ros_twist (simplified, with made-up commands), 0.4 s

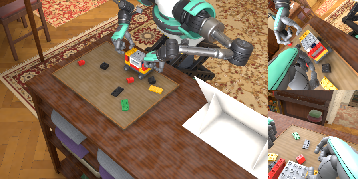R 465 133 951, -6 49 -87, 97 22 6, 23, tips 16 20 106, 16 74 108, 6 43 74, -10 40 66, -21 39 60. L 420 294 930, 1 -1 -100, -8 100 -1, 0, tips 18 -36 107, 19 -52 108, 7 -44 74, -10 -41 66, -22 -39 60. Base. Camera 1163 1217 1969, -40 -59 -70, -82 57 -1

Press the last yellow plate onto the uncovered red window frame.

right_twist: {linear: {x: 0.000, y: 0.000, z: 0.000}, angular: {x: 0.00, y: 0.00, z: 0.00}}
right_gripper: {position: 0.023}
right_thumb: {thumb_x: 0.000, thumb_y: 0.000, thumb_z: 0.000}
right_index: {index_x: 0.000, index_y: 0.000, index_z: 0.000}
right_middle: {middle_x: 0.000, middle_y: 0.000, middle_z: 0.000}
right_ring: {ring_x: 0.000, ring_y: 0.000, ring_z: 0.000}
right_little: {little_x: 0.000, little_y: 0.000, little_z: 0.000}
left_twist: {linear: {x: 0.002, y: 0.012, z: -0.003}, angular: {x: 0.00, y: 0.00, z: 0.19}}
left_gripper: {position: 0.018}
left_thumb: {thumb_x: -0.002, thumb_y: 0.039, thumb_z: 0.000}
left_index: {index_x: -0.005, index_y: -0.051, index_z: 0.000}
left_middle: {middle_x: 0.000, middle_y: 0.000, middle_z: 0.000}
left_ring: {ring_x: 0.000, ring_y: 0.000, ring_z: 0.000}
left_little: {little_x: 0.000, little_y: 0.000, little_z: 0.000}
cmd_vel: {linear: {x: 0.000, y: 0.000}, angular: {z: 0.000}}
